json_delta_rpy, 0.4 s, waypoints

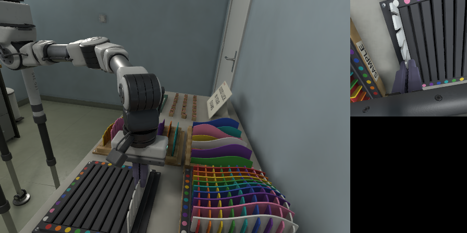R 804 -368 58, 1 4 -100, -100 2 -1, 2. Base. Camera 885 -706 397, -4 90 -43, 99 9 10

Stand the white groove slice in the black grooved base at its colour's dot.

{"arm": {"position": {"x": 0.3, "y": 2.9, "z": -5.9}, "rotation": {"roll": -2.3, "pitch": 0.2, "yaw": 0.0}, "grip": 0.00}}
